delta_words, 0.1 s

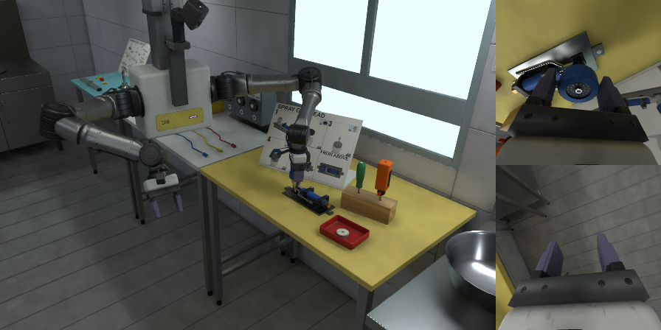R -247 685 1030, 25 84 -48, -89 0 -46, 58. L 188 790 1448, 0 100 0, -6 0 100, 68. Base. Camera 884, 0 46 89, 100 1 0

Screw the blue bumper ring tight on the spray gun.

L tipaway 0 close 22 B500500500
